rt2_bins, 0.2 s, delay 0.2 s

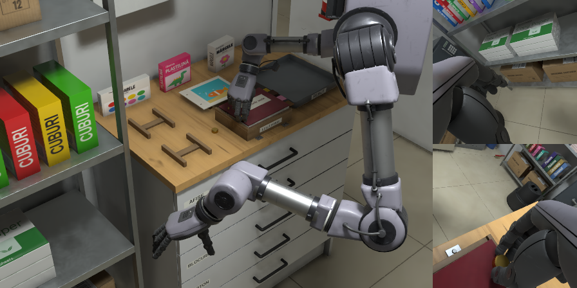R 353 -373 72, 0 -1 -100, 22 98 0, 14, tips 14 32 124, 22 61 125, 5 61 125, -12 43 56, -28 40 51. L 381 347 179, 0 0 -100, -100 0 0, 96, tips 15 12 123, 26 -105 124, 5 -106 125, -16 -106 122, -40 -102 103. Base. Camera 112 1356 1239, 15 -79 -59, -98 -19 0

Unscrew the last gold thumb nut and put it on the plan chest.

0 128 127 128 129 129 189 254 128 128 128 128 128 128 128 128 128 128 128 128 128 128 128 128 128 128 128 128 128 0 128 128 128 128 128 128 128 128 128 128 128 128 128 128 128 128 128 128
